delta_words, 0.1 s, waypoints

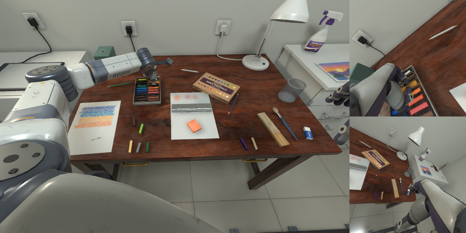R 337 244 196, 0 100 0, 47 0 88, 96, tips 15 -12 123, 21 106 124, 4 106 125, -13 107 122, -28 104 102. L -114 530 670, 1 100 0, 8 0 -100, 0, tips 18 -35 107, 19 -55 108, 7 -44 67, -10 -41 60, -22 -41 54. Base. Camera 1325, 0 78 63, 100 0 0

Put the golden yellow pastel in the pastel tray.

R right 0 L left 7 down 20 away 8 ccw 2 tipleft 1t500497498i501502498m500500500r500500500l500500500 B500500500
